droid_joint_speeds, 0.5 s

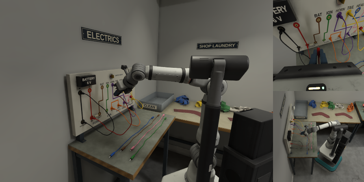R joints -65 -6 92 -37 57 50, 367 401 288, 70 33 -63, 42 -91 0, 10. Torso joints 231. Base. Camera -420 597 492, 90 -37 -23, -38 -93 0

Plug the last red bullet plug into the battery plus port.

[0.07, 0.39, -0.48, 0.37, -0.15, -0.56, 1.00, 0.000, 0.000, 0.000, 0.000]
